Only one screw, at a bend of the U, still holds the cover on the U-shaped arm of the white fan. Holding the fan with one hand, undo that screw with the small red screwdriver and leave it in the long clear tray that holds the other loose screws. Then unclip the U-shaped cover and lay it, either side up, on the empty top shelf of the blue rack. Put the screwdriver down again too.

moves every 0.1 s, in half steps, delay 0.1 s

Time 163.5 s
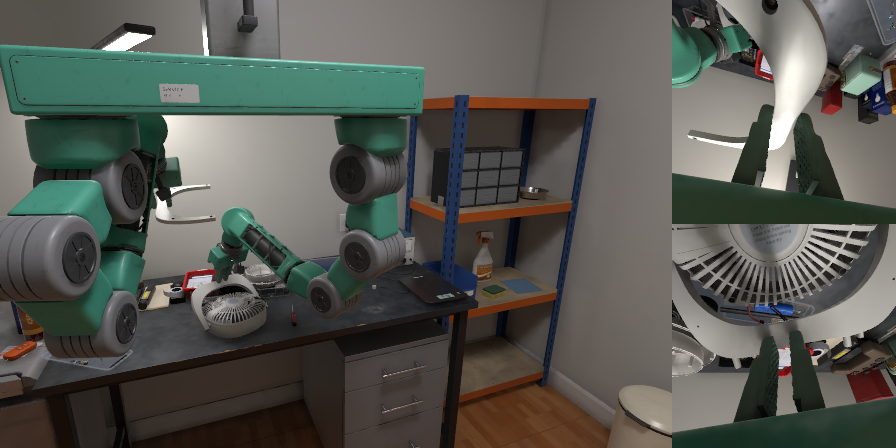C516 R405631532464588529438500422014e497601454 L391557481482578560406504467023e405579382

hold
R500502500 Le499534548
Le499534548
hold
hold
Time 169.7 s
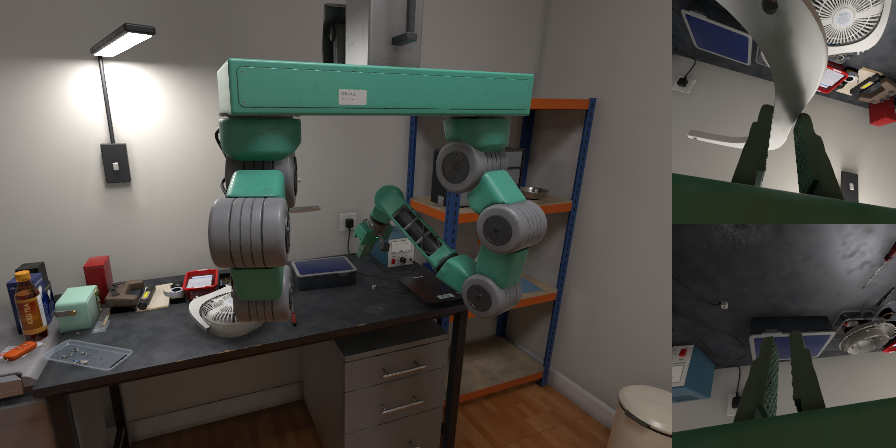C516 R522614546471587540419500442014e587599450 L454557509482578560406504466023e466579408

B504428501
B504426500
B504426500
B504425501
B504423501
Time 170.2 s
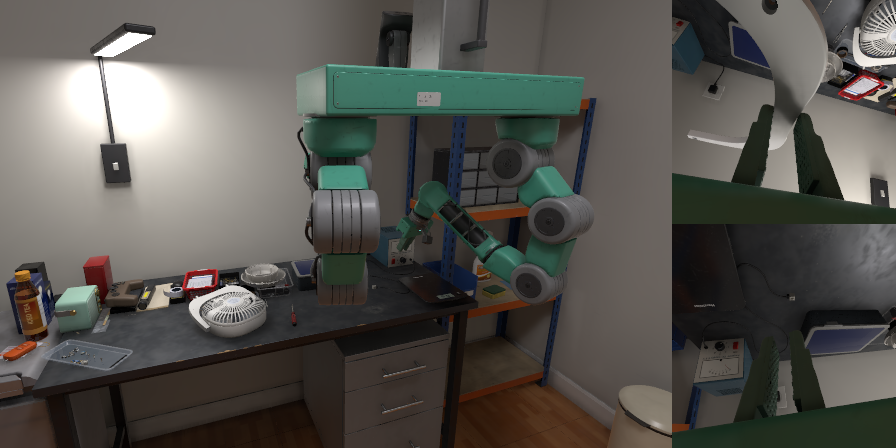C516 R557614562471587540419500442014e622599466 L489557525481578560406504466023e500579424

B504424501
B504424501
B504423501
B504425500
B504425500
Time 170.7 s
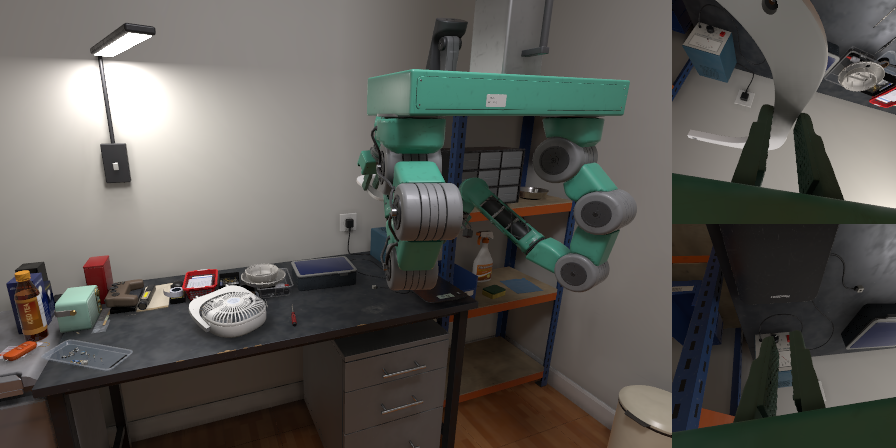C516 R594614579471587540419500442014e659599483 L527557542481578560406504466023e538579441

B504426501
B504427501
B504429501
B503432501
B503434501
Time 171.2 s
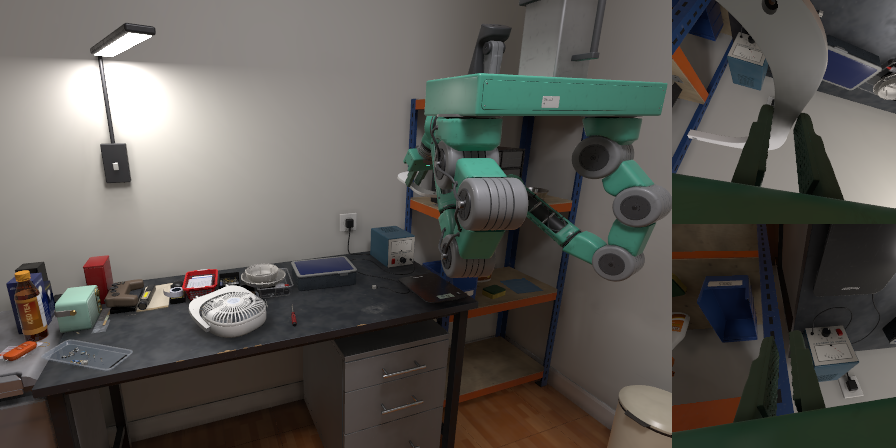C516 R629614596471587540419500441014e695599500 L562557558481578560406504465023e574579457

B503437500
B503440500
B503442501
B503446501
B503450500
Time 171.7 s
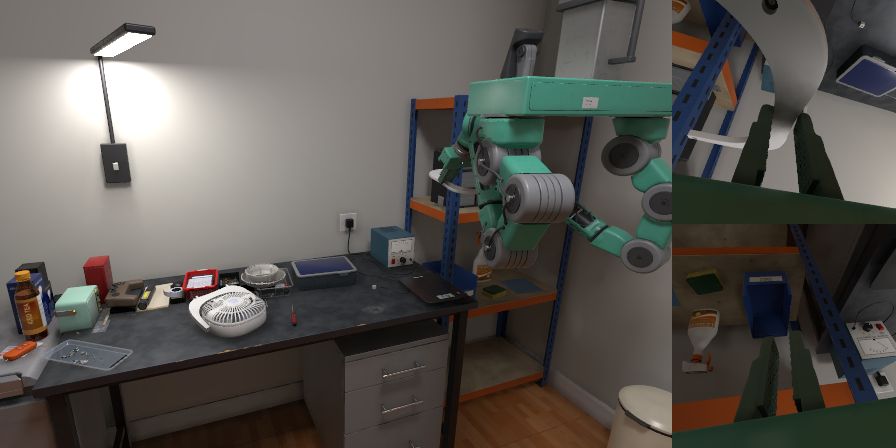C516 R658614609471587540419500441014e725599514 L591557572481578559406504465023e604579471

B503453500
B502457501
B502462501
B501466500
B500471500
